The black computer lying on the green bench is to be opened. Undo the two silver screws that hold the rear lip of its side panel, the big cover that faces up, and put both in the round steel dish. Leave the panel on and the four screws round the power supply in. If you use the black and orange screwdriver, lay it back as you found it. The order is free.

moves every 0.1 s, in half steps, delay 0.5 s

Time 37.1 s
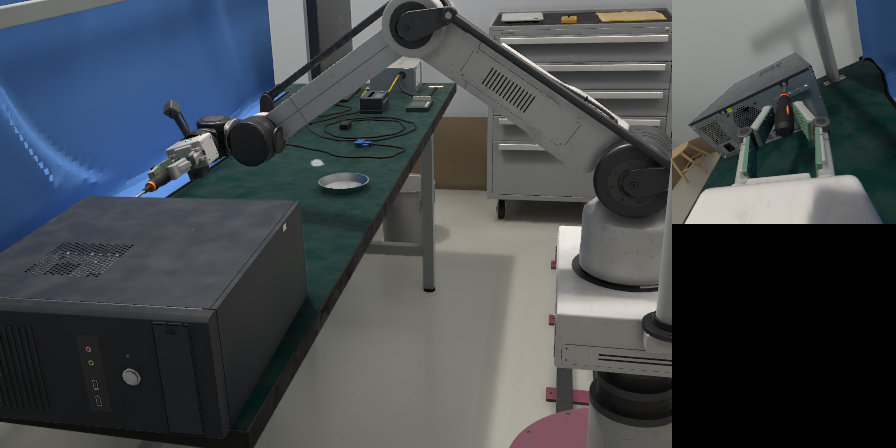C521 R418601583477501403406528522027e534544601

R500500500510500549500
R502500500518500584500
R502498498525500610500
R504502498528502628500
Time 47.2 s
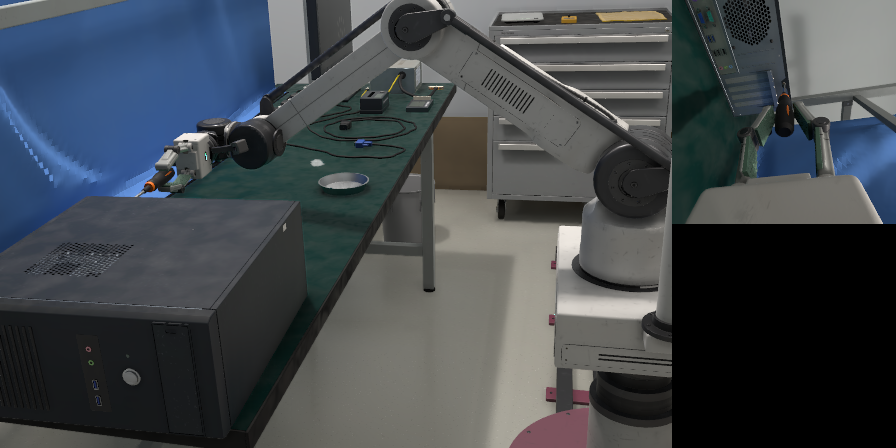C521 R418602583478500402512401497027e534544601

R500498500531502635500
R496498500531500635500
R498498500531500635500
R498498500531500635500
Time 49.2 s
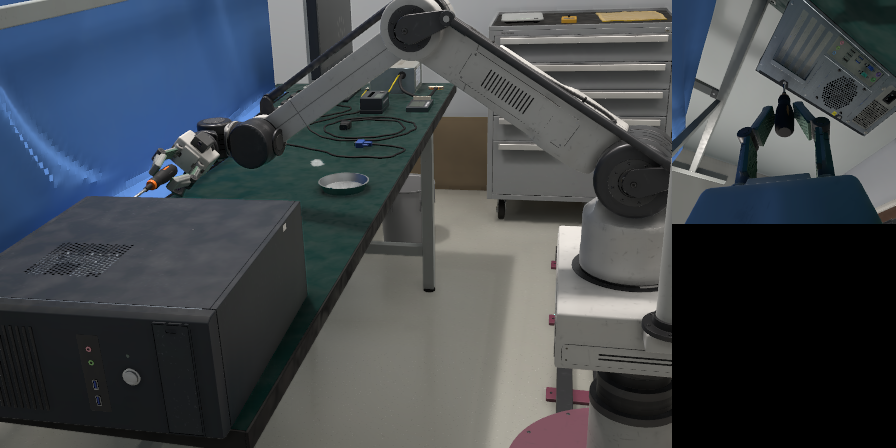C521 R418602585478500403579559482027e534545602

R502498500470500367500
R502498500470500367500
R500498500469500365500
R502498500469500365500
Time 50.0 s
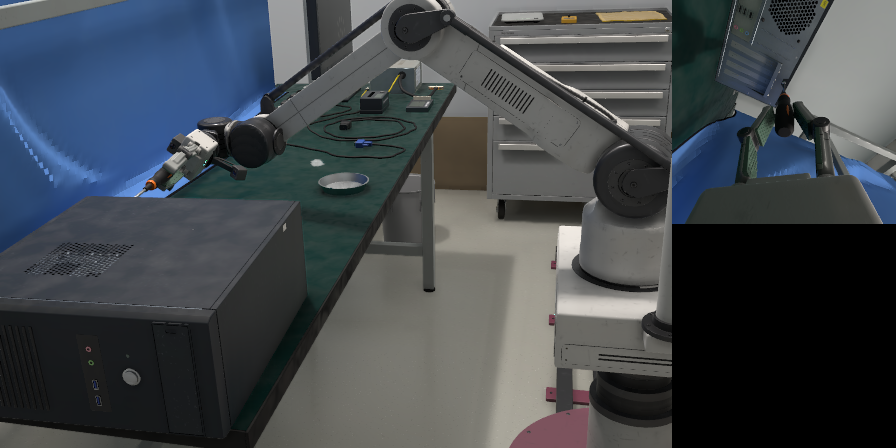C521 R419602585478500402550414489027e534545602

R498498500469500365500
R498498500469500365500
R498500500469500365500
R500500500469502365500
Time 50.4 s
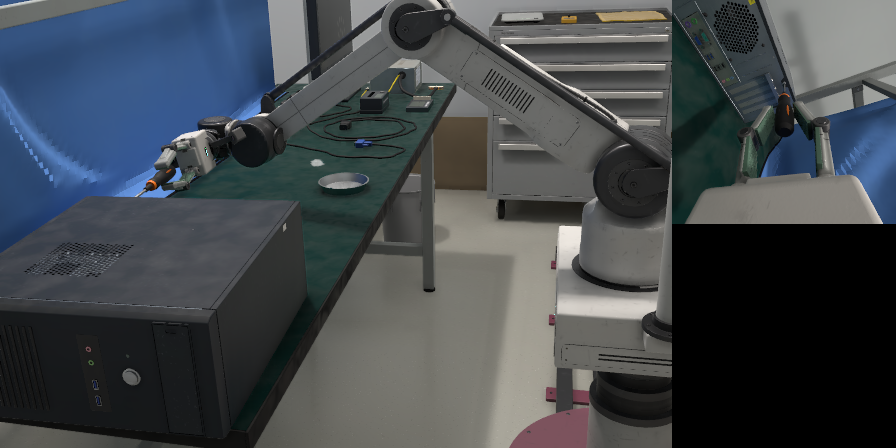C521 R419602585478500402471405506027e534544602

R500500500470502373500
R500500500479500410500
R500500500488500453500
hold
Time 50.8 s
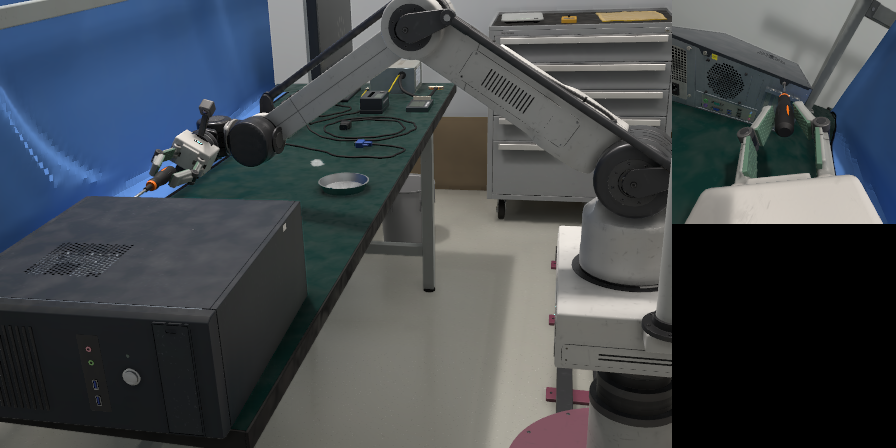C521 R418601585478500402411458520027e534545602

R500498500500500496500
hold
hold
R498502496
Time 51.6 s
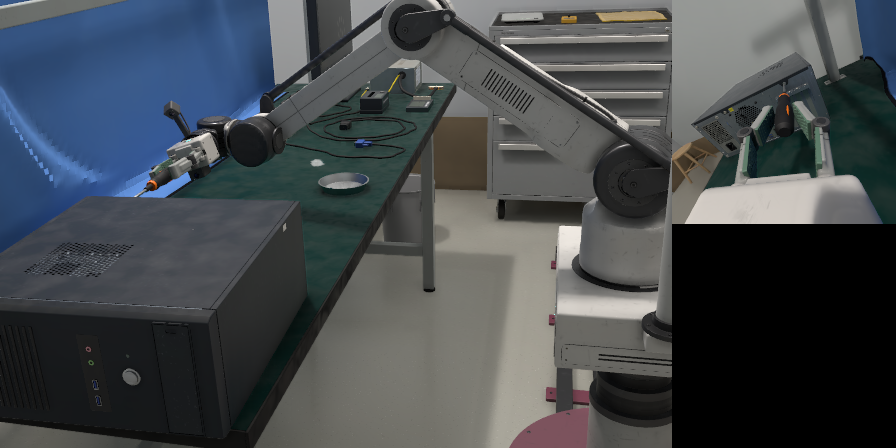C521 R418601585478500402407529521027e534545602

R506498497
R502498498
R498498500
R494498501
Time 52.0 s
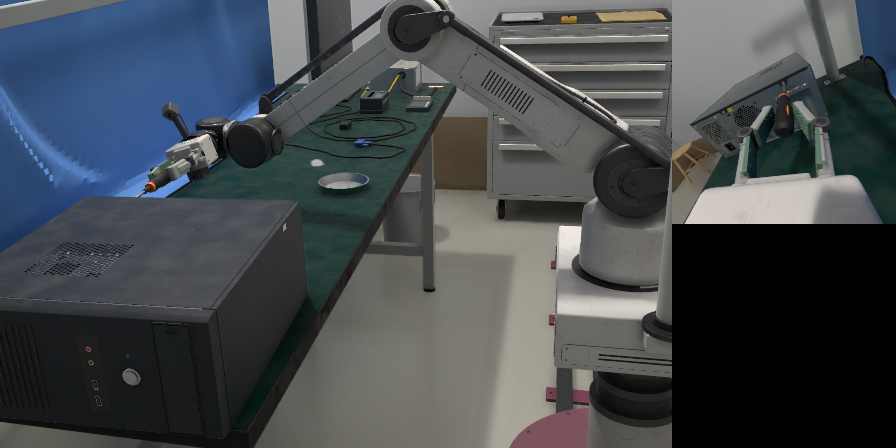C521 R418602584478500402407529521027e534545602

hold
hold
R502498500
R504498498
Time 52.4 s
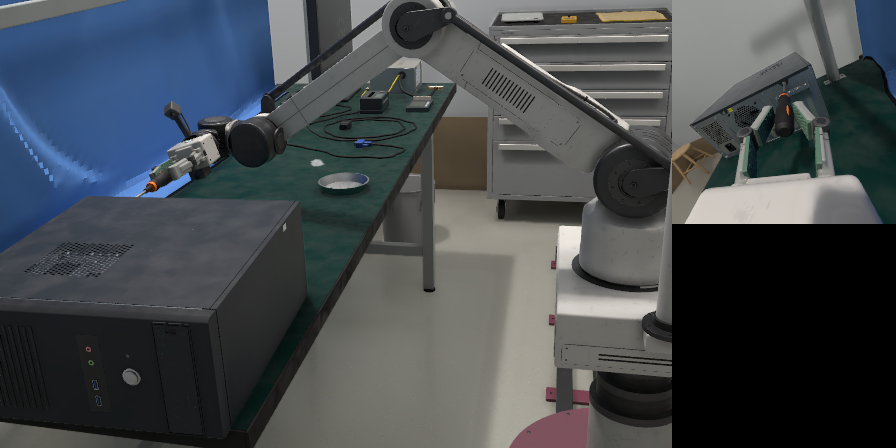C521 R418602584477500403407529522027e534544601

R506500497
hold
R500504500
R496504500
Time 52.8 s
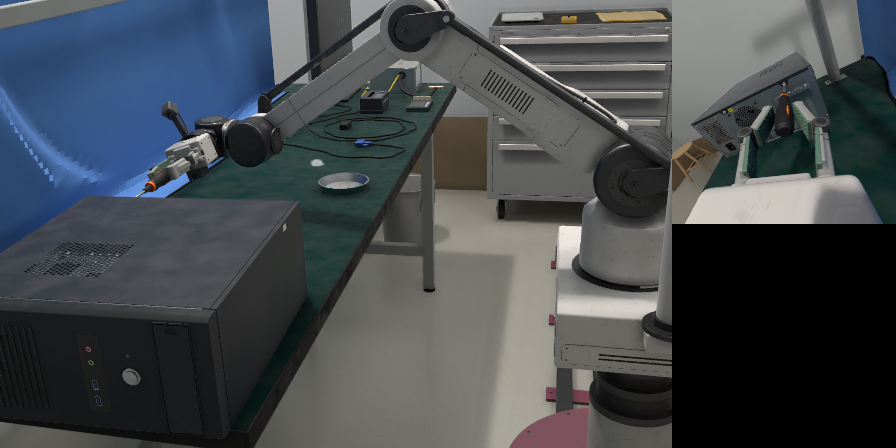C521 R418601584479500402407529520027e534545601

R494504501
R498502500
R502500500
R504498500
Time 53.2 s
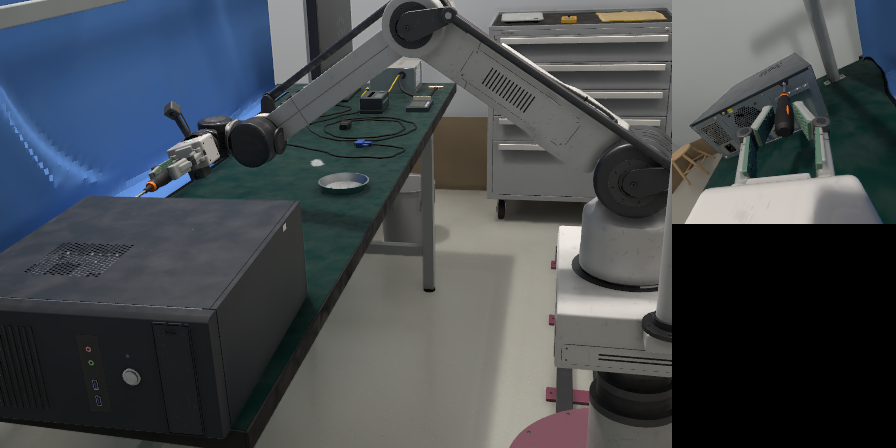C521 R418601584477500403407529522027e535544601

R504498500
R502498498
R500498496
hold
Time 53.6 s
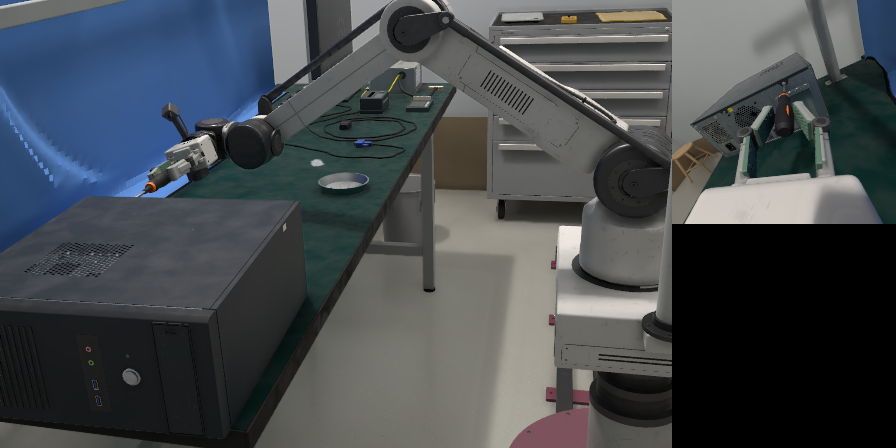C521 R418602584479499402406529520027e533545601

R498500498
hold
hold
hold
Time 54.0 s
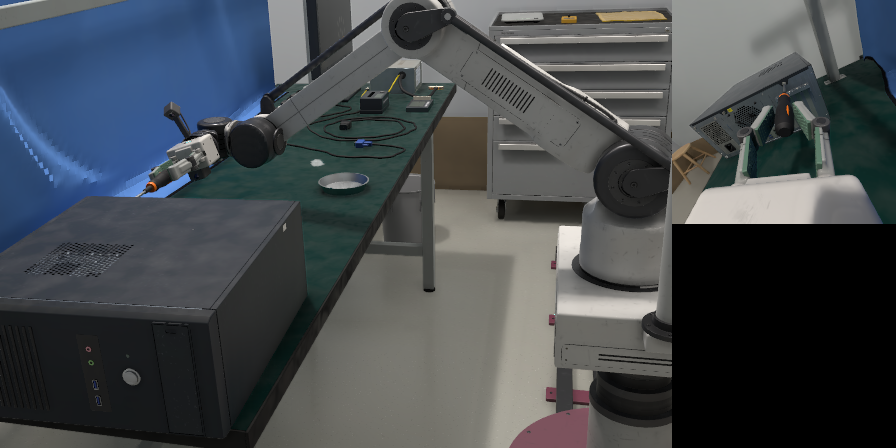C521 R418602584477500403407529522027e534544601

R500500500505500522500
R502498500512500549500
R502500500518500584500
R502500498526500612500
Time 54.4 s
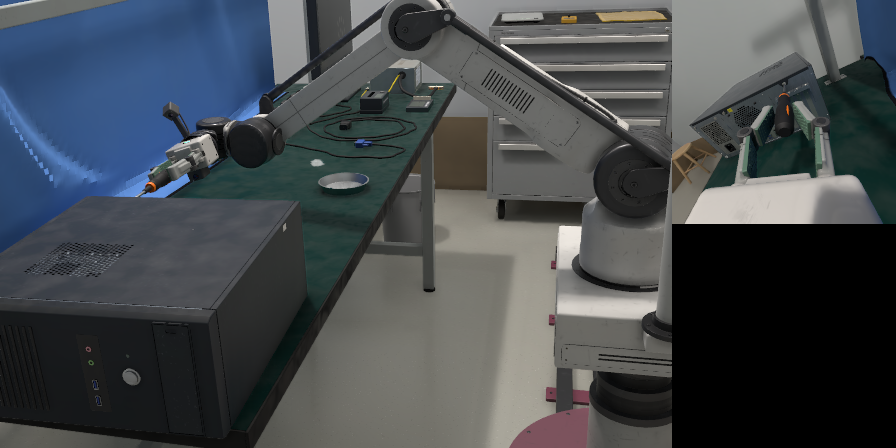C521 R418602583478500402407529521027e534544601

R500502500528498628500
R500500500530498633500
R502500498530500633500
R500500498531500635500
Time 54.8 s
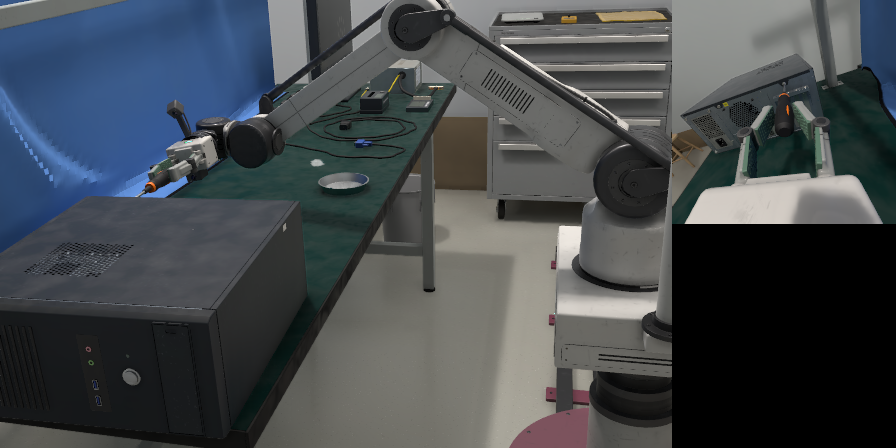C521 R418602583478500402403512522027e534544601

R500502498531500635500
R498502500531498635500
R500502500531500635500
R500500500531500635500
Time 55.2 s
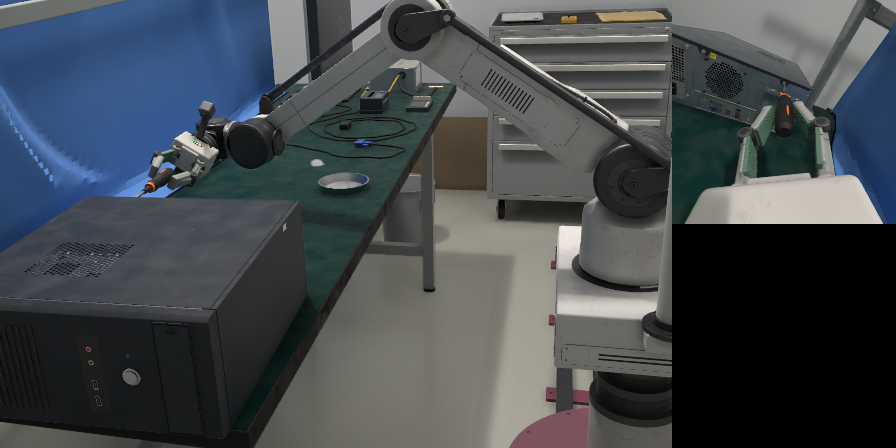C521 R418602583478500402422439517027e534545601

R500500500531500635500
R498500500531500635500
R498500500531500635500
R498500500531500635500
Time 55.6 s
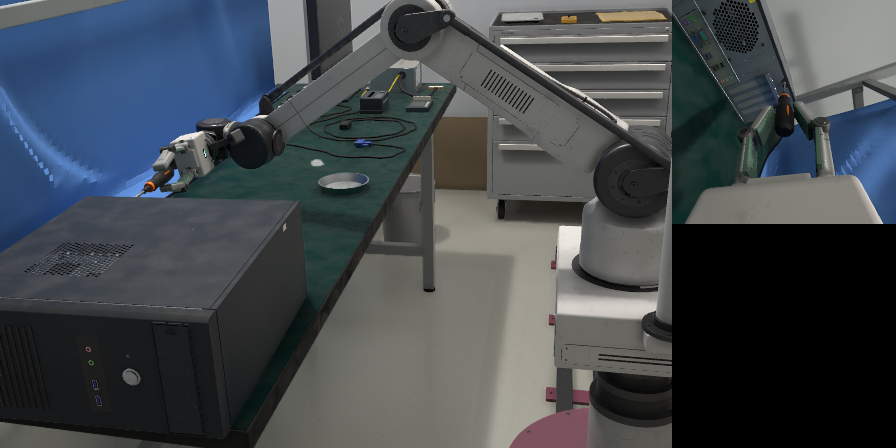C521 R418602583478500402492400502027e534545601

R500500498531502635500
R500500498531502635500
R500500500531502635500
R498500500531500635500
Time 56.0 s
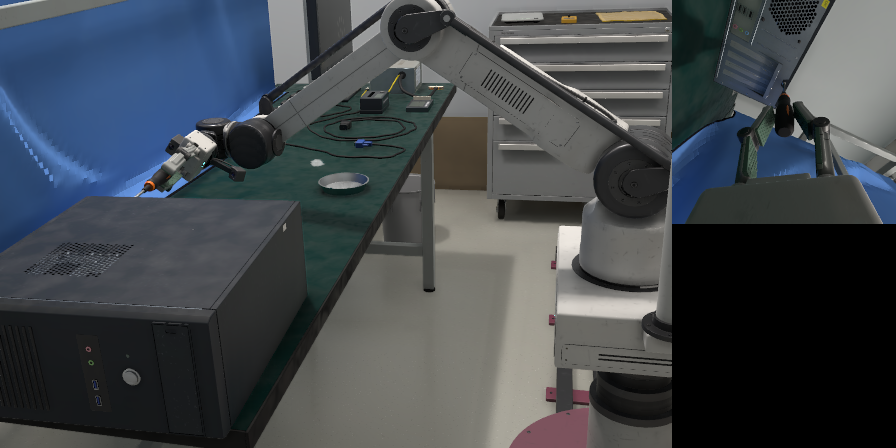C521 R418602583478500402566427485027e534545601

R498498500531500635500
R498498500531500635500
R498498498531500635500
R498500500528500628500
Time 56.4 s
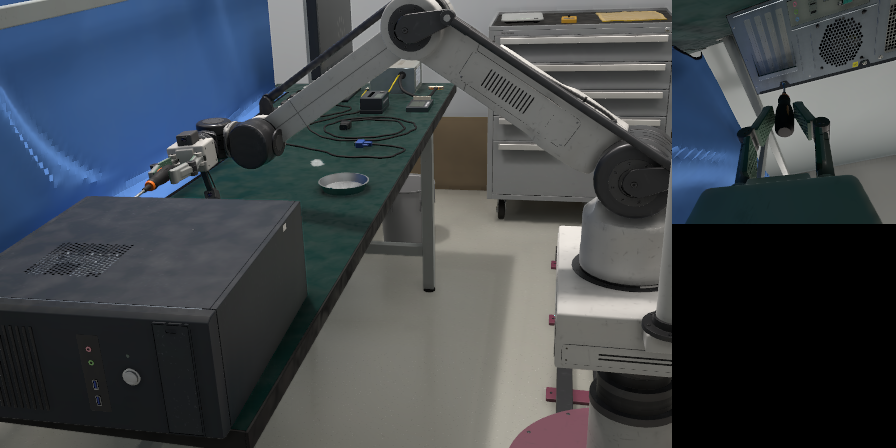C521 R418602583478500402598501478027e534545601

R500500504519500586500
R503500508507502537500
R503500510497502490500
R501500508491500459500
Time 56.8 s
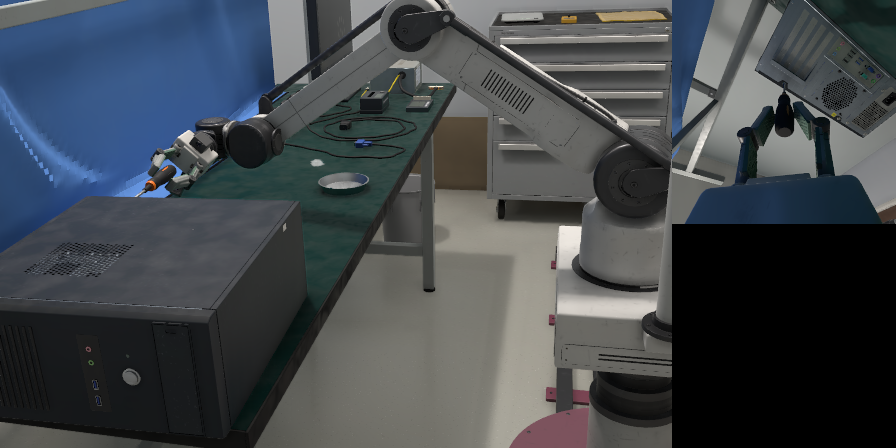C521 R418602584478500402565575486027e534545601

R500500504483500424500
R500500502477500394500
R502502500471500375500
R502500500470500367500
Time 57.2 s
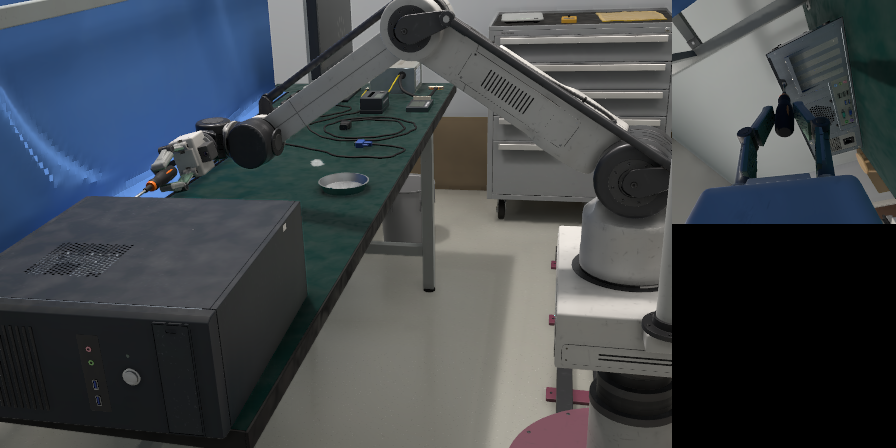C521 R418602584478500402524597494027e534545602

R502500500469500365500
R500500500469498365500
R502500500469500365500
R502500500469500365500
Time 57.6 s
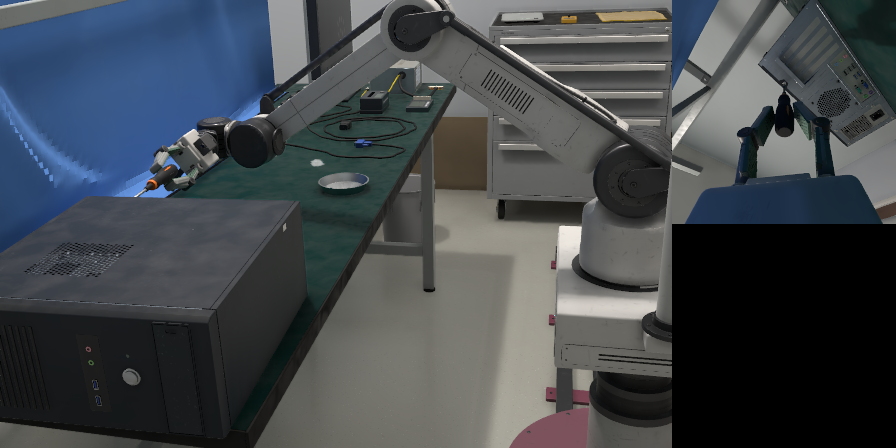C521 R418602585478500403566574485027e534545602

R502498500469500365500
R500500500469500365500
R500498500469500365500
R502498500469500365500
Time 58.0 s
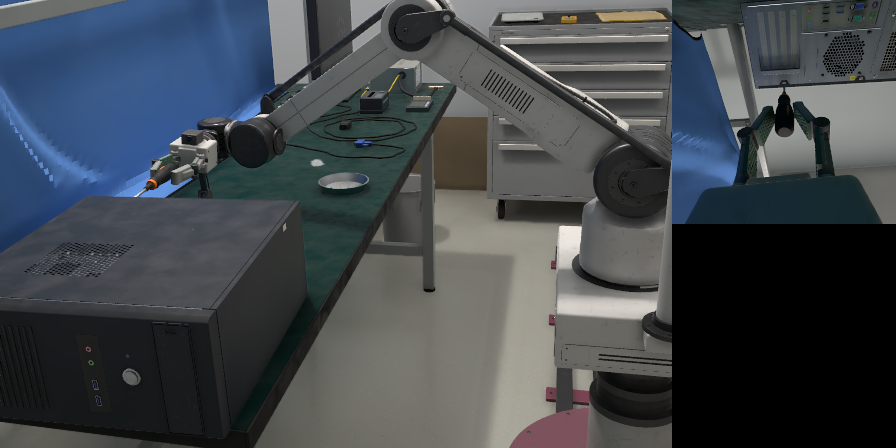C521 R418602585478500402598500478027e534545602

R502500500467500365500
R500502500467500365500
R500498500469500365500
R500498500469500365500
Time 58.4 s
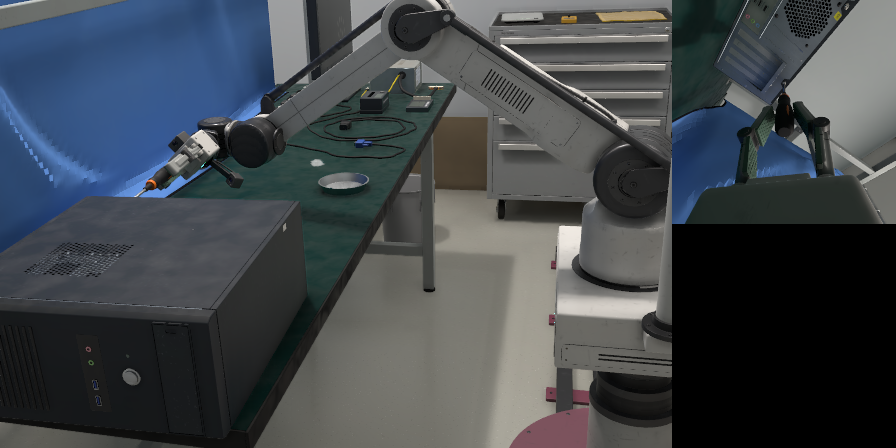C521 R418602585478500402565426485027e534545602

R500498500469500365500
R498498500469500365500
R498498500469500365500
R500498500469500365500
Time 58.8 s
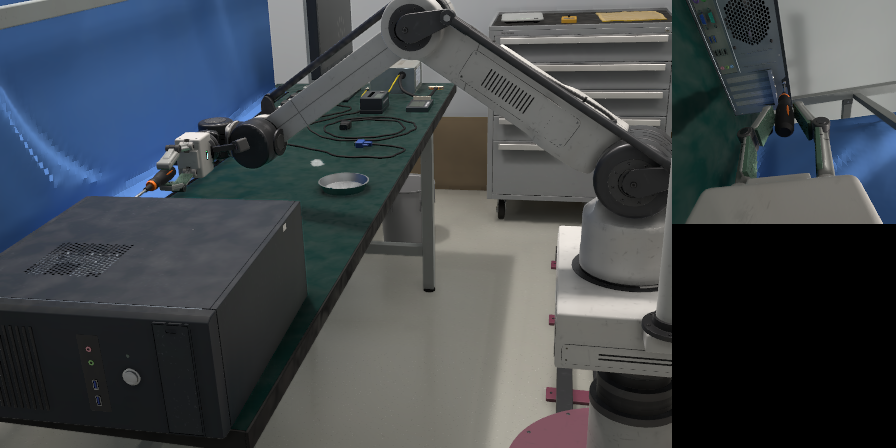C521 R419602585478500402490400502027e534545602

R498500500469500365500
R498500500470500373500
R498500500479500410500
hold
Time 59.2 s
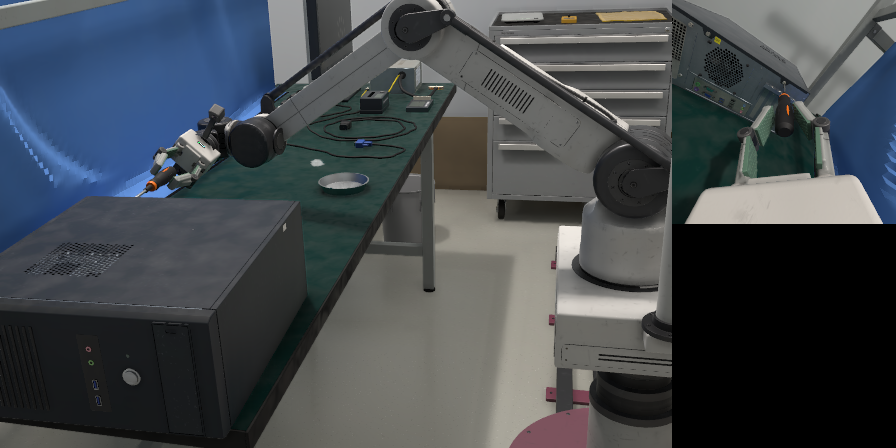C521 R419602585478500402422441518027e534545602

hold
hold
hold
R498500496500500500500
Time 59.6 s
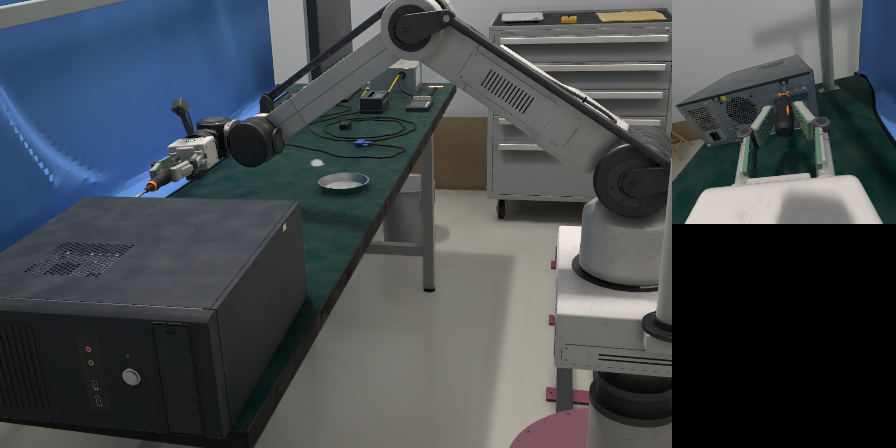C521 R418602585478500402404517521027e534545602

R495502495
R497500492
R502500496
R506498497
R508498497
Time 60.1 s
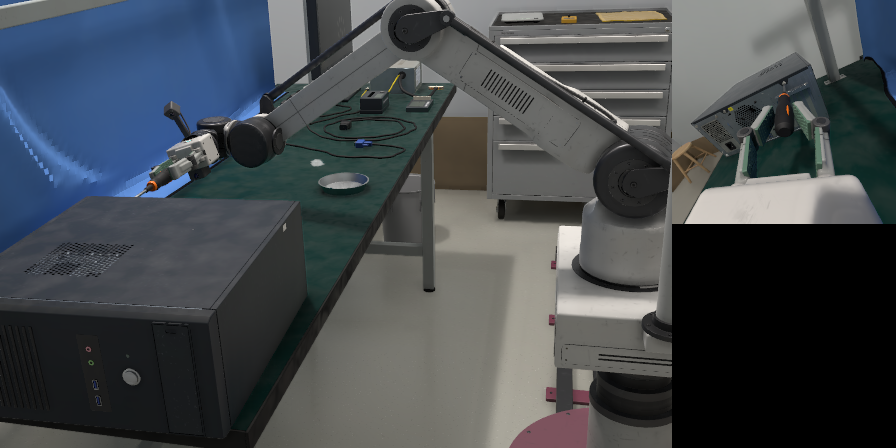C521 R418602585478500402407529521027e534545602

R502498498
R498498498
R494498501
R494500501
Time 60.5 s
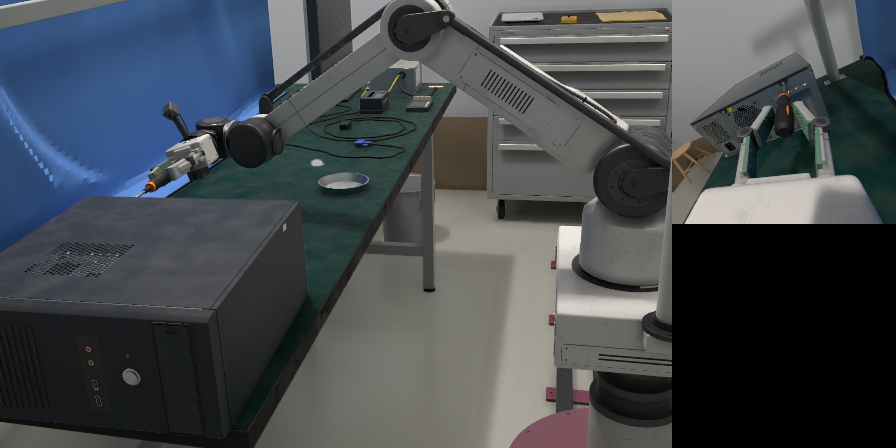C521 R418602584478500402407529521027e534545602

R498498500
R502498500
R506498499
R506500499
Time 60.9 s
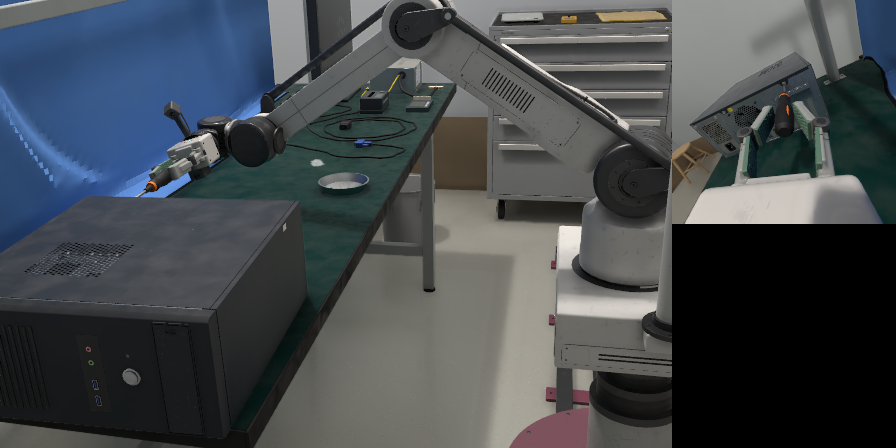C521 R418601584478500403407529521027e534544601

R504502500
R500504500
R496504500
R494504501
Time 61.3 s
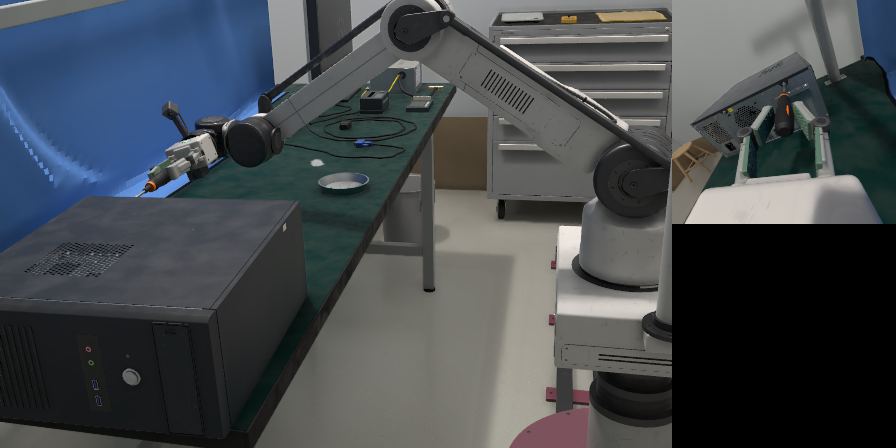C521 R418601584478500402406529521027e534545601

R498502500
R502500500
R504498500
R504496498
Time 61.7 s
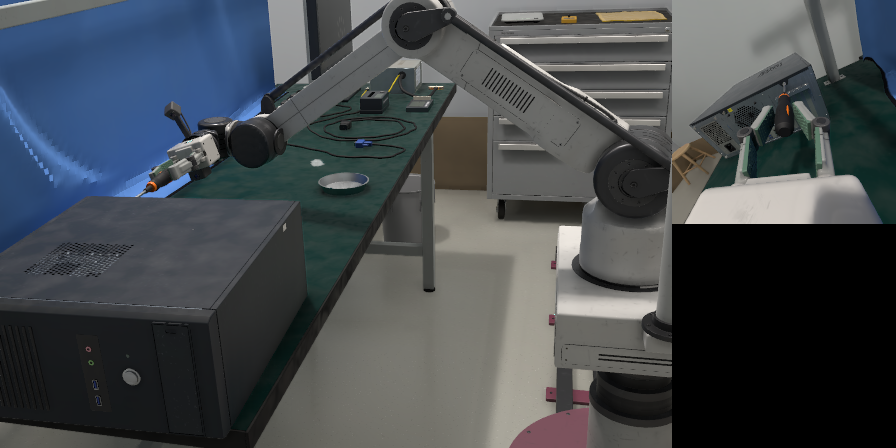C521 R418602584477500403407529522027e534544601

R502498498
R500498496
hold
hold
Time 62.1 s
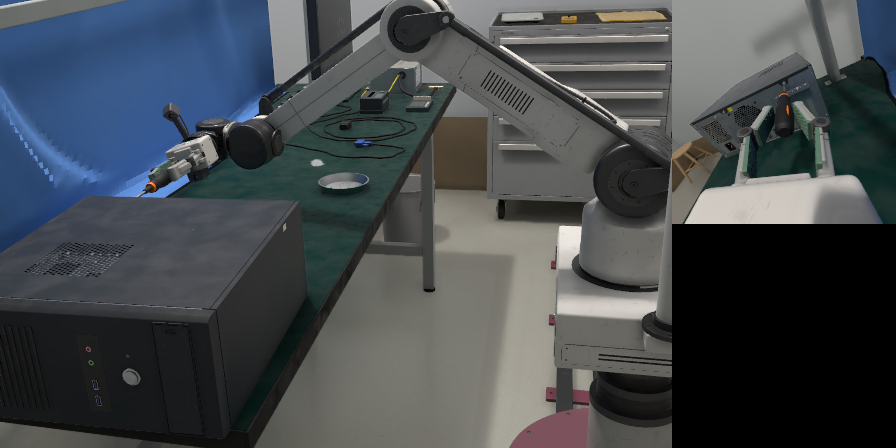C521 R418602584478499402406529521027e534545602

hold
R502500498505500522500
R502500498510500549500
R500500500518498584500
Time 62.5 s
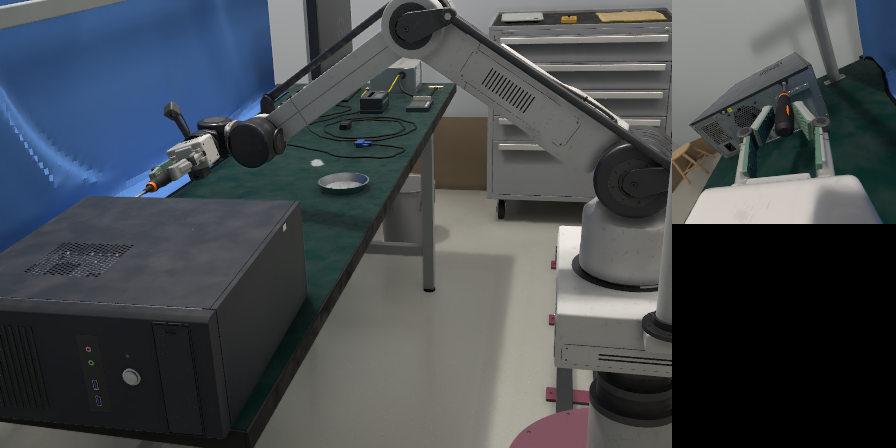C521 R418602584478500403407529522027e534544601

R500500500525498610500
R500502500528498628500
R502500498530500633500
R502502498531500635500
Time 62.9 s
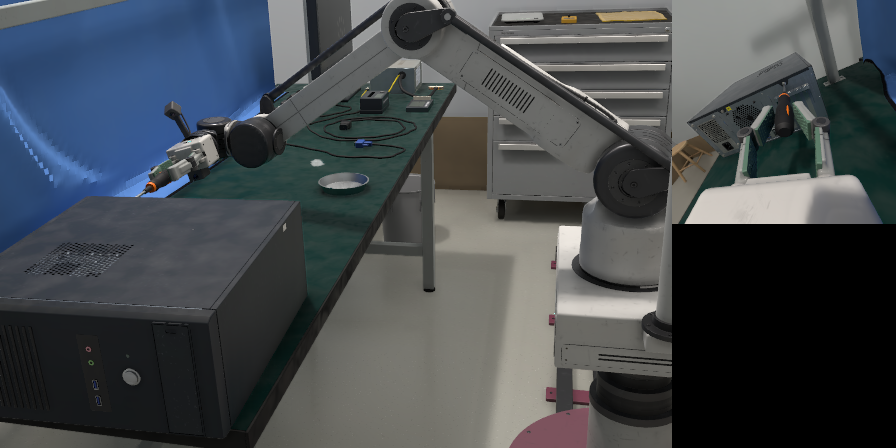C521 R418602583477500403405522522027e534544601

R502502498531500635500
R498502500531498635500
R498502500531498635500
R500500498533500635500
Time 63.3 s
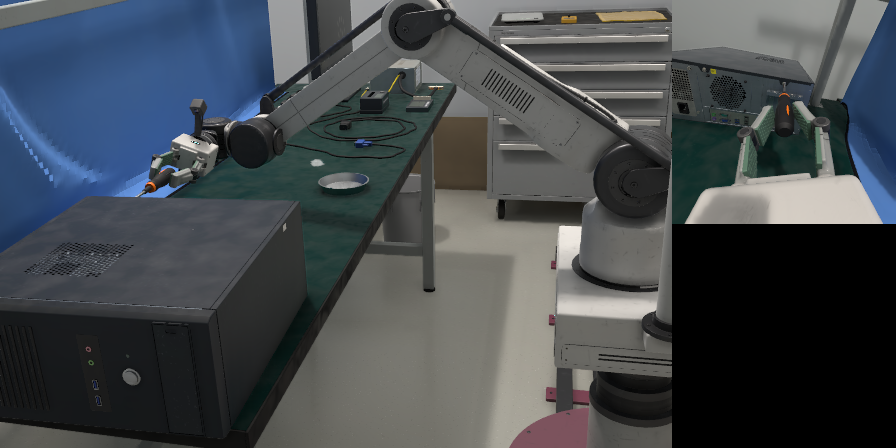C521 R418602584478500403412457520027e534544601

R500502498531500635500
R500498500533500635500
R498502500531500635500
R498500500531500635500
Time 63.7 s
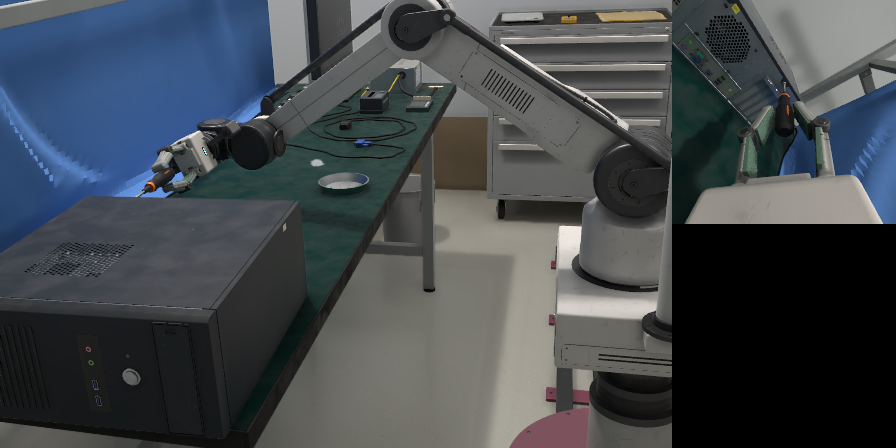C521 R418602584478499402472404507027e534544601

R498500500531500635500
R498500500531500635500
R500500498531502635500
R500500498531502635500
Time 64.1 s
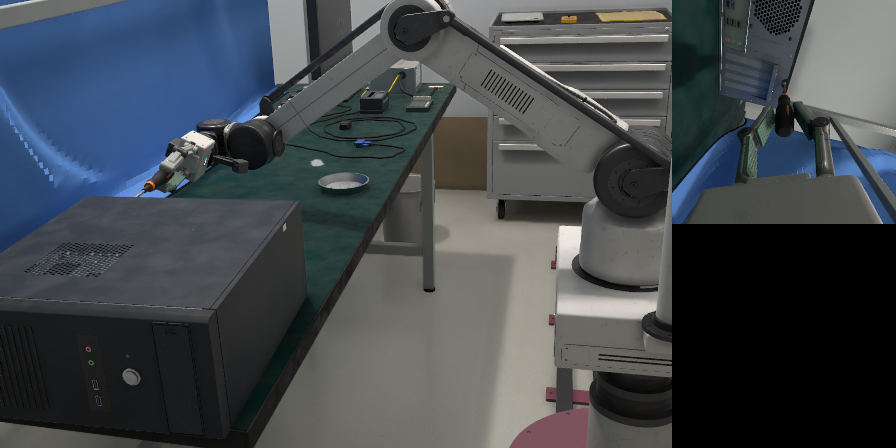C521 R418602584478500402551414489027e534545601

R500498498531502635500
R498498500531500635500
R498498500531500635500
R500498500531500635500
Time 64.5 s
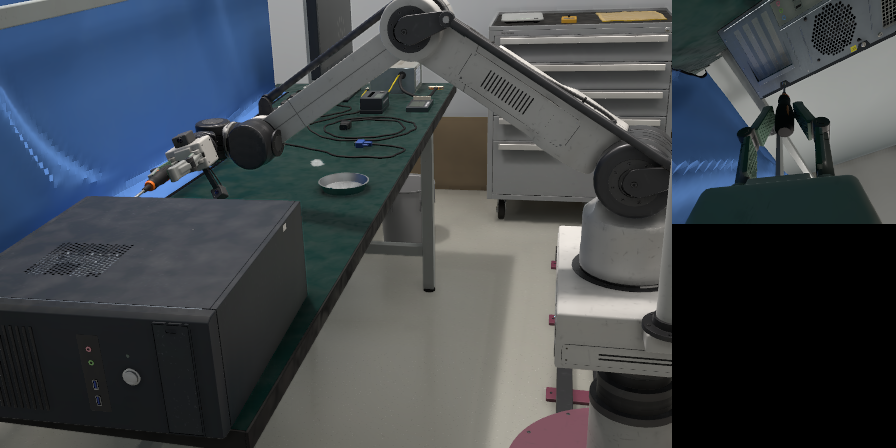C521 R418602584479500402596481479027e534545601

R500498500528500628500
R500498504519500586500
R501498508508500535500
R501500510497500490500
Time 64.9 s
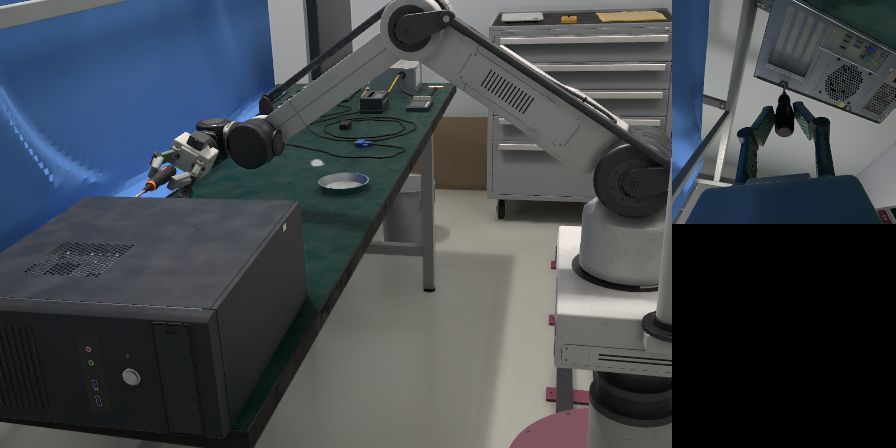C521 R418602584478500402578560483027e534545601

R501502508489500459500
R500502504483500424500
R502500502477500392500
R502500500473500374500
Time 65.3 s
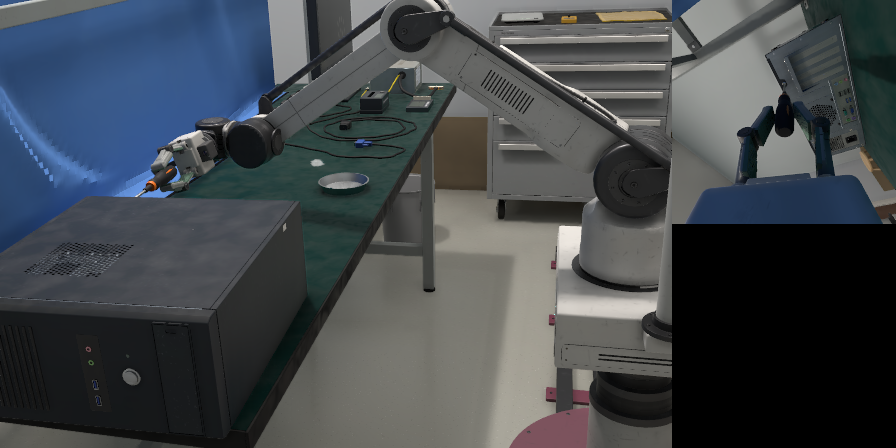C521 R418602584478500402524597495027e534545601

R500502500470500367500
R500502500470500367500
R502500500469500365500
R502500500469500365500
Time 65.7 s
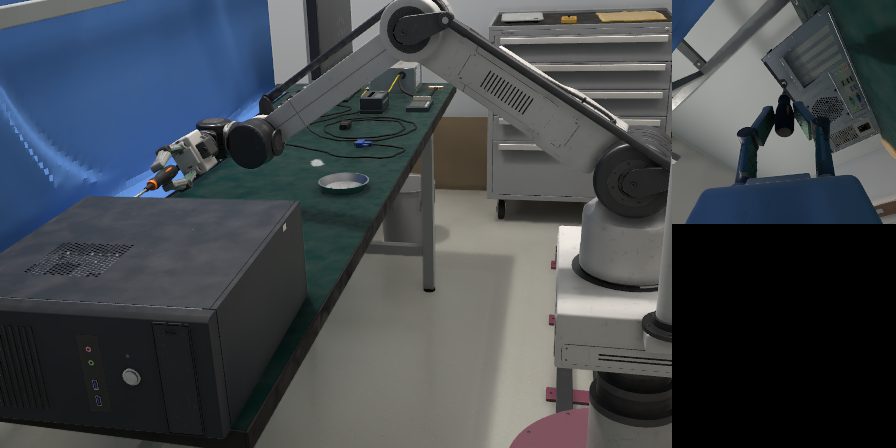C521 R418602585478500402551585488027e534545602

R502500500469500365500
R502500500469500365500
R502498500469500365500
R502498500469500365500
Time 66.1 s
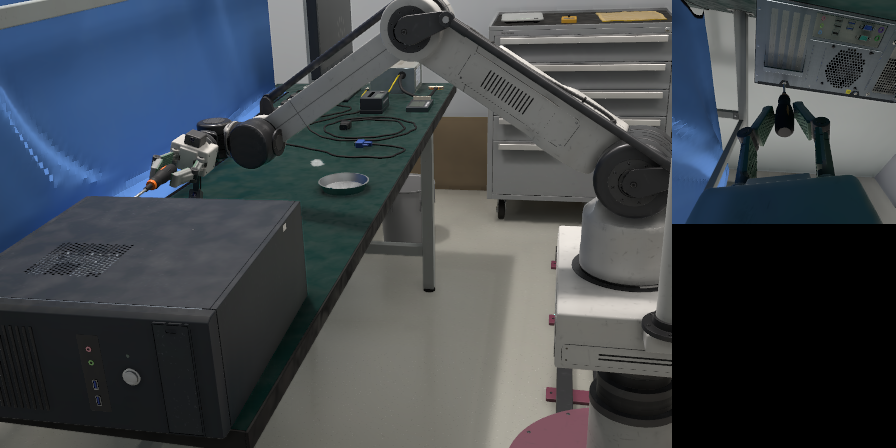C521 R418602585478500402595521478027e534545602

R502498500469500365500
R502498500469500365500
R502500500467500365500
R500500500467500365500
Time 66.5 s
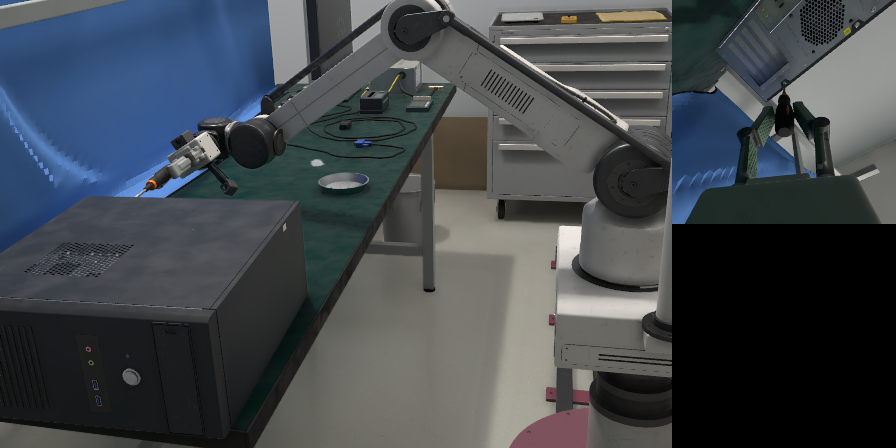C521 R419602585478500402579442482027e534545602

R500500500467500365500
R500498500469500365500
R500498500469500365500
R500498500469500365500
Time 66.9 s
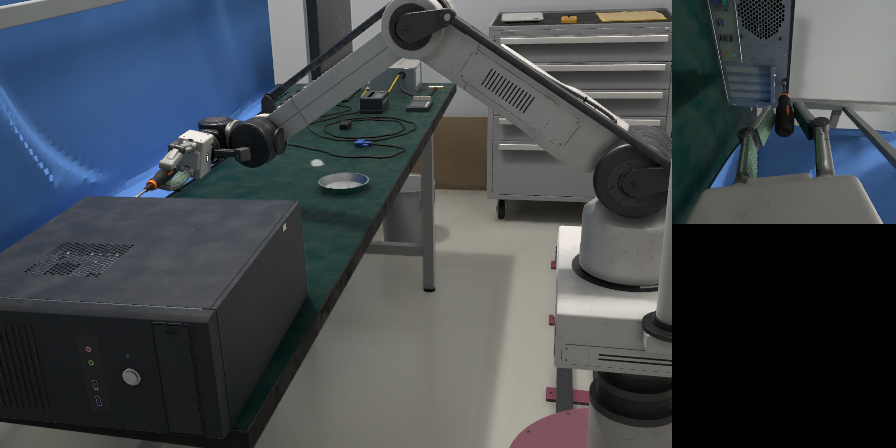C521 R419602585478500402511401497027e534544602

R498498500469500365500
R498498500469500365500
R498500500470500373500
R498500500479500410500
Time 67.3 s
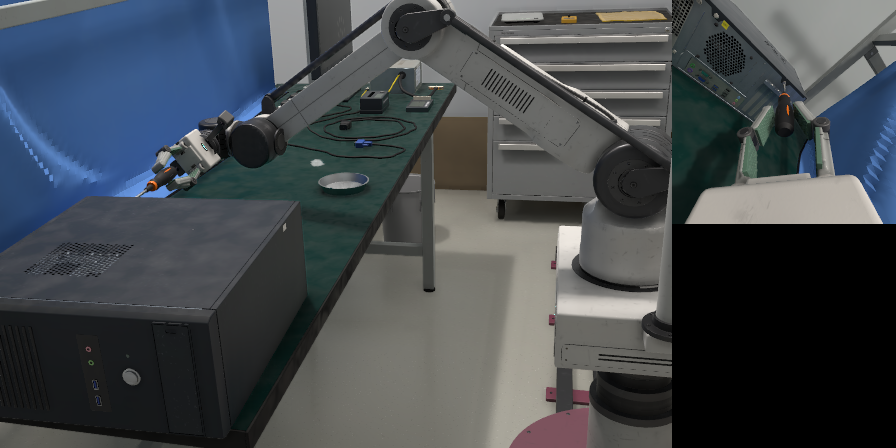C521 R419602585478500403435425515027e534544602

hold
hold
hold
hold
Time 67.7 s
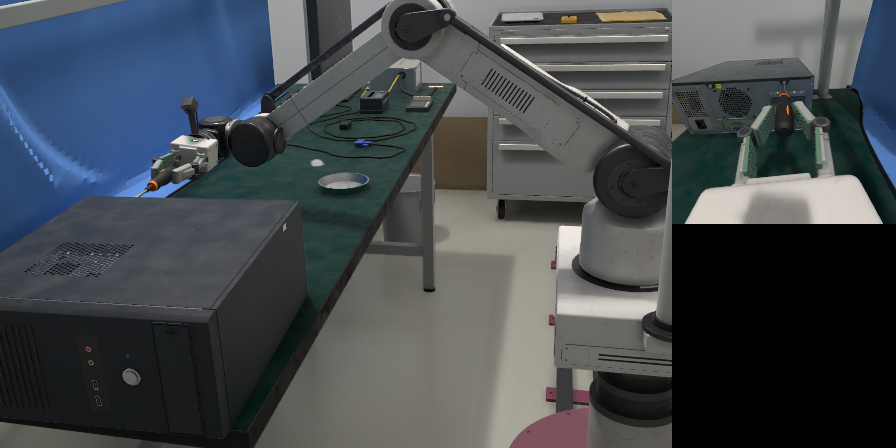C521 R419602585478500402402499522027e534544602

R498500496500500500500
R495500493
R497500492
R502500496
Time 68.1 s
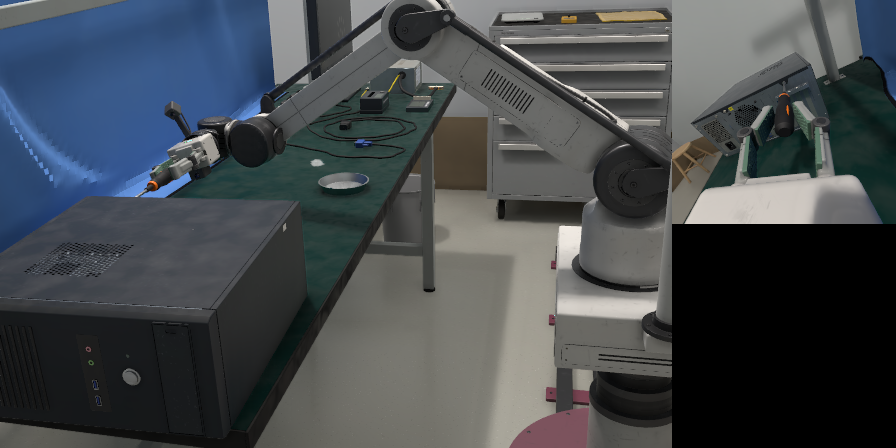C521 R418602585478500402407529521027e534545602

R506498497
R506498497
R502498498
R498498498
R494500501
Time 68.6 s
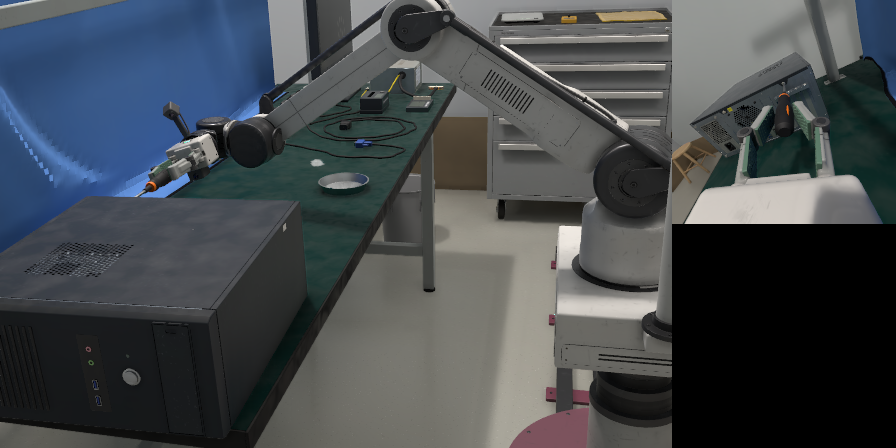C521 R418602584478500402407529521027e534545602

R494500501
R496498500
R502498500
R506498499
